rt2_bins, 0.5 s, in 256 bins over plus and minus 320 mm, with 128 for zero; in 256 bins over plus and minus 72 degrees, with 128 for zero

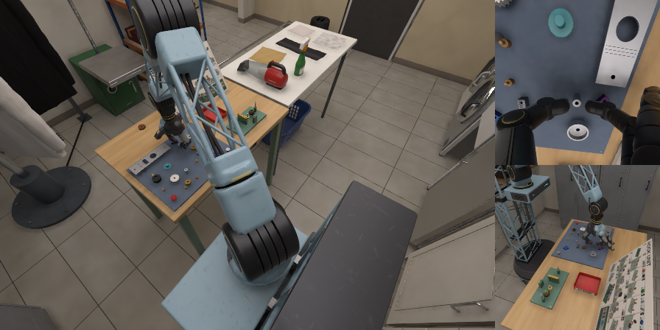R 708 -243 29, 0 0 -100, 100 9 0, 24, tips 0 -25 158, 30 119 162, 0 23 160, -30 122 159. Base. Camera -15 144 863, 36 -47 -81, -80 -60 0

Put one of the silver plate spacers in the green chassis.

0 128 128 123 128 128 128 215 128 128 128 128 128 128 128 128 128 128 128 128 128 128 128
